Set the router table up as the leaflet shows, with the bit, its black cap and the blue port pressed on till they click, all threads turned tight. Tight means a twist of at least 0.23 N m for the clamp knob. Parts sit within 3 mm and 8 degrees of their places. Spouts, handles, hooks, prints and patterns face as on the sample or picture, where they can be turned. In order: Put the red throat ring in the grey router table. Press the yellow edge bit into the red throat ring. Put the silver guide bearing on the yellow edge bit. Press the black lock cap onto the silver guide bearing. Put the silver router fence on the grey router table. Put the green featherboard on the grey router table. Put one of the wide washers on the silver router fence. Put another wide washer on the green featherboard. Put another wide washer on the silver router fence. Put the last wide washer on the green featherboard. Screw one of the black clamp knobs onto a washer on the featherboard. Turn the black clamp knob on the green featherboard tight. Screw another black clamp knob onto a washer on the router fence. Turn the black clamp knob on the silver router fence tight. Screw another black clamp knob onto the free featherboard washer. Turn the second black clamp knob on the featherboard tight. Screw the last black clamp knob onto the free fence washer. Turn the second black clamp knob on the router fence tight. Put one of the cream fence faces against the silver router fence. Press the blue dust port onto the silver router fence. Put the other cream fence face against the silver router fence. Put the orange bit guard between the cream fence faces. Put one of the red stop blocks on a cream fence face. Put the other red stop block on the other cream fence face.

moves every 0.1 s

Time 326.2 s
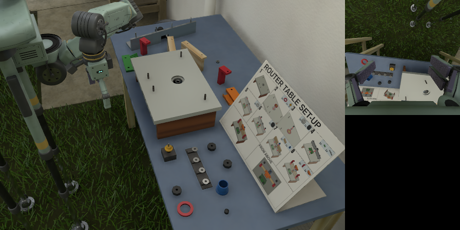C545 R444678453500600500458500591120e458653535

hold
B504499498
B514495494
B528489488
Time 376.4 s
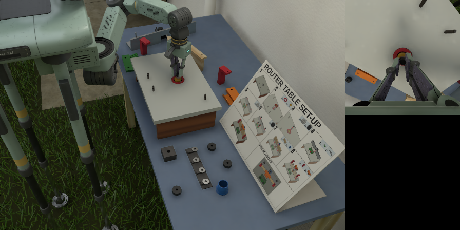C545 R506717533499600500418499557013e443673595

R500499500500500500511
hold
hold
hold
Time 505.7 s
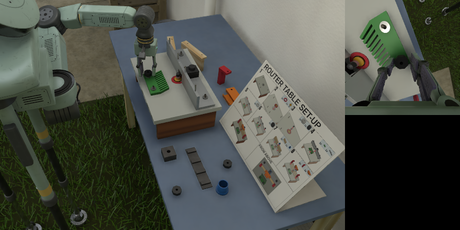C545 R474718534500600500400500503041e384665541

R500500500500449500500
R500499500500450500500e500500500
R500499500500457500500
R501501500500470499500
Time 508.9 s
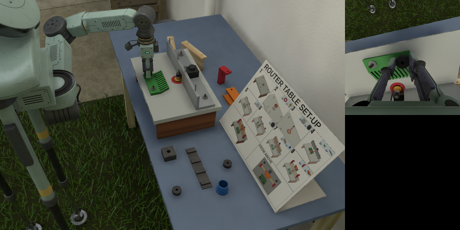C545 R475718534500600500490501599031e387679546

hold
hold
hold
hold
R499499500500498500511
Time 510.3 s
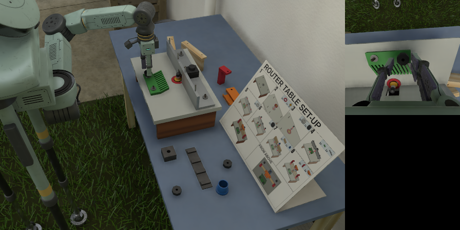C545 R475712533501600500475501597042e388675545

R519475478500487501500
R525480471500483500500e527472494
R528485467500481500500e529471492
R528487466500480500500
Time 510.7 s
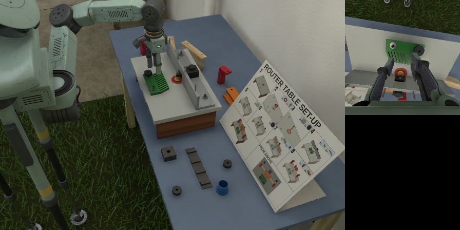C545 R485703522500600500453500588042e400663543

R528489467500480500500
R528489467500480499500e536491495
R528489467499480499500e537494495
R528489467499480499500e539496493
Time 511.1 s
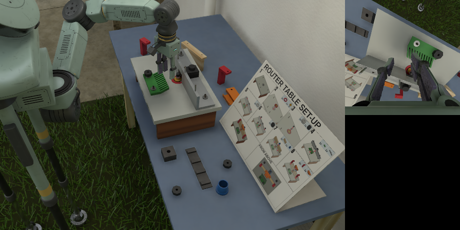C545 R497698508500600500429500571042e415657540

R527489468500481500500e538496491
R528490467500481500500e540499490
R529494466500480500500e541501489
R528501466500480499500e537500487
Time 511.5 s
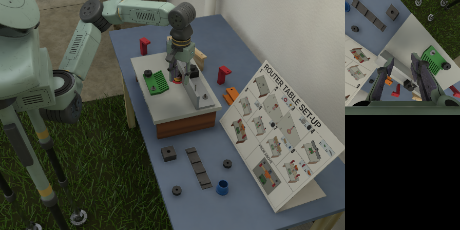C545 R509694494499600500412500548042e432656535

R528511467500480499500e537508489
R528520467500480499500e537510488
R528527467499480500500
R527530467499480500500e534512486
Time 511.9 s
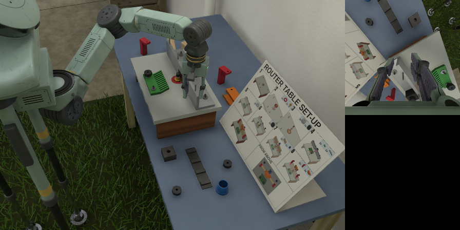C545 R521702479499600500402499520042e448659529

R528533467500480499500e536519486
R528534467500480499500e535518483
R528535467500480499500
R528534467500481499500
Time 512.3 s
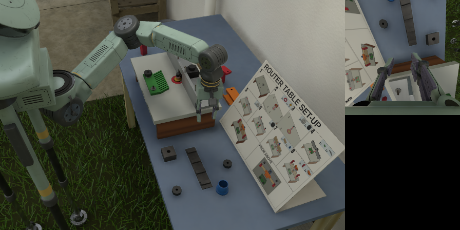C545 R533716465499600500400499491042e463665521

R528534467500481499500
R528533467499480499500
R526532470499482499500
R523529473500484499500
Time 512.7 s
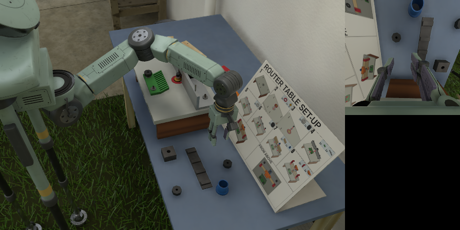C545 R544730451500600500407499464042e476671510

R519525479500486499500
R516523482500488499500
R512520488500492500500
R508516492500495500500
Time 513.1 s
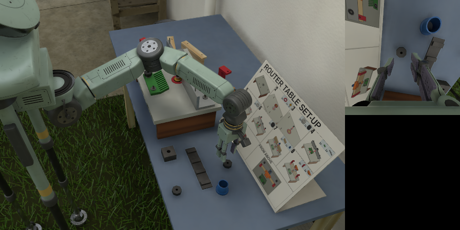C545 R551740443499600500414499448042e482676502

R504511496
R501507498
hold
hold
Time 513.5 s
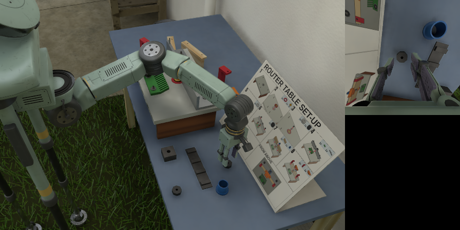C545 R552743442500600500416500446042e484677501

hold
hold
hold
R501505500
R501510501500502500500
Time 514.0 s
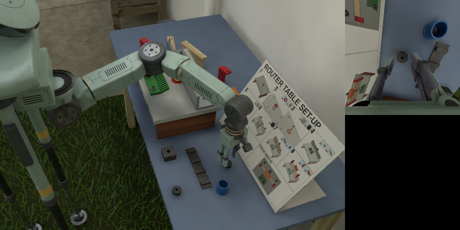C545 R552744442500600500415500447042e484678501

R501514501
R501515501
R500514500
R500511500
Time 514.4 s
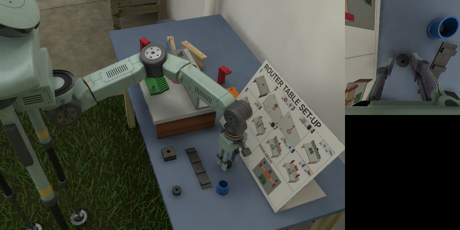C545 R552750443500600500415500448042e484681501

R500506500
R500503500
hold
hold
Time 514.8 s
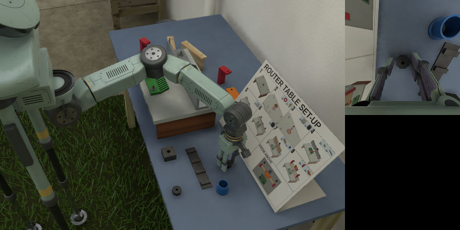C545 R553752443500600500415500448042e484682501

R500500500500500499480
hold
hold
hold
